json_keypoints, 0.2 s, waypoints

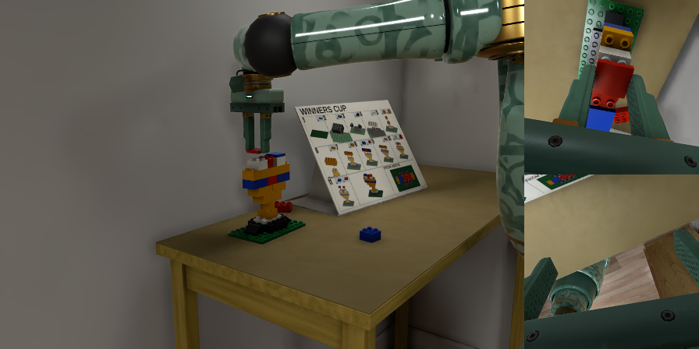R 543 -361 1188, 0 0 -100, 0 -100 0, 110. L 559 300 996, 0 1 -100, 97 26 1, 31. Base. Camera -269 876 1134, 80 -57 -19, -58 -81 -2
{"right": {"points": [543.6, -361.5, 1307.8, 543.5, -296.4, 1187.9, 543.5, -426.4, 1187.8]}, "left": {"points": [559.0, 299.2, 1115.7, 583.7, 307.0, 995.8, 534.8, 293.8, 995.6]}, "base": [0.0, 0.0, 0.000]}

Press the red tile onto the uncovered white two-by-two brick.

{"right": {"points": [543.3, -361.5, 1307.9, 543.2, -296.4, 1188.0, 543.2, -426.4, 1187.9]}, "left": {"points": [558.7, 299.5, 1115.9, 578.7, 306.1, 996.0, 539.4, 295.5, 995.8]}, "base": [-0.1, 0.0, 0.000]}
